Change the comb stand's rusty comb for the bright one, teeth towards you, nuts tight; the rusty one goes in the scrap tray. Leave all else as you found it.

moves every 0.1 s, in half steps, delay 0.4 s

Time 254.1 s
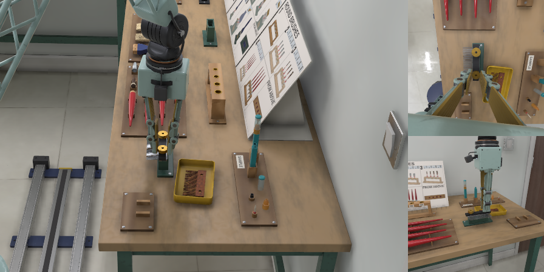C535 R487762616500600499597500476026e447580564

R501500501501496499510
R501500501501486499508
R501500501500458500500
R500500500499432501500
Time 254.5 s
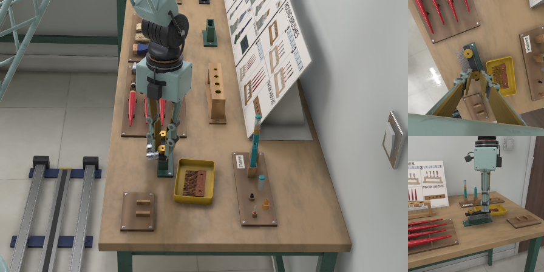C535 R487762616500600499591500458025e447580564

R499500499500420500500
R500500500500418500500
R500500500500420500500
R500500500500420500500
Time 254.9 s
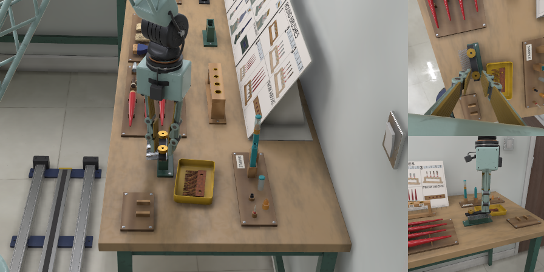C535 R487762616500600499599500485034e447580564

R500500500500420500500
R500500500500420500500
R500500500500418500500
R500500500500418500500
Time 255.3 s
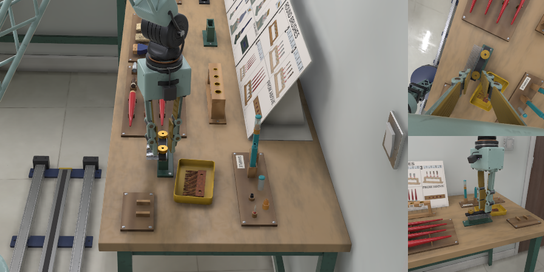C535 R487762616500600500589500545034e447580564

R500500500500420500500
R500500500499420501500
R500500500500420500500
R500500500500420500500
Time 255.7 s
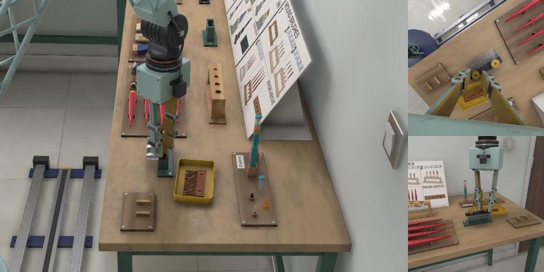C535 R487762616500600500547500588034e447580564

R499500499500420500500
R500500500500418500500
R500500500500418500500
R500500500500420500500
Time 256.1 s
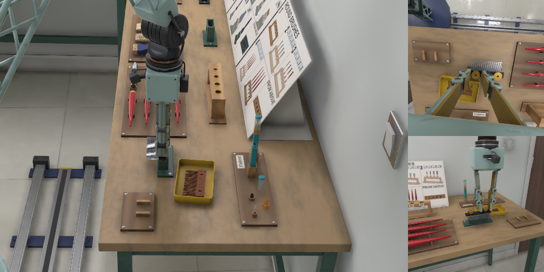C535 R487762616500600500488500599034e447580564

R500500500500420500500
R500500500500420500500
R500500500500420500500
R500500500500420500500
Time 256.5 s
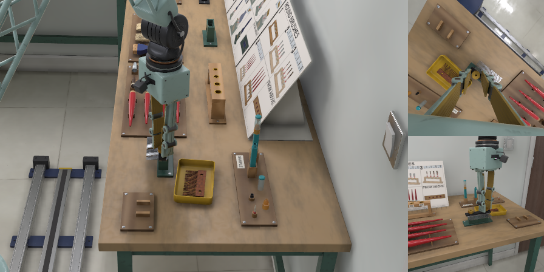C535 R487762616500600500433500575034e447580564

R500500500500418500500
R500500500500418500500
R500500500500420500500
R500500500500420500500
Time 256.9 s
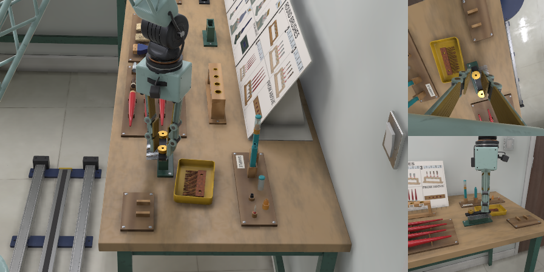C535 R487762616500600500403500523034e447580564

R500500500500420500500
R500500500500420500500
R500500500500420500500
R500500500500418500500
